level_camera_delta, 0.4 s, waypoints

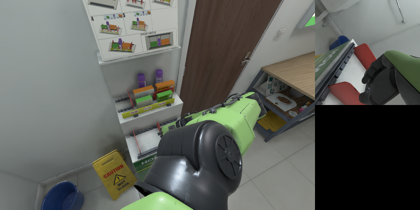R 45 742 420, -24 89 38, -92 -9 -37, 18, tips 15 30 125, 23 64 125, 6 64 125, -10 40 66. Base. Head -62 48. Camera 1663, 0 74 67, 100 0 0

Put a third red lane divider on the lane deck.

R423404591487492497496t500501500i500498500m500498500r500500500 E501500
